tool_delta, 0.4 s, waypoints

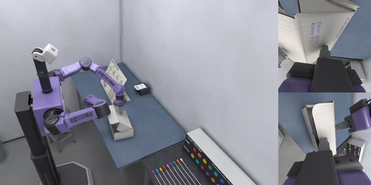R -197 1221 1291, 57 79 23, 74 -61 27, 0. L -90 1259 1341, 14 93 -35, 93 0 37, 0. Base. Camera 2222, 3 61 79, 100 -4 0

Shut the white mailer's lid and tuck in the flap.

R500492507500500498501 L501498503500500500501 B500500500
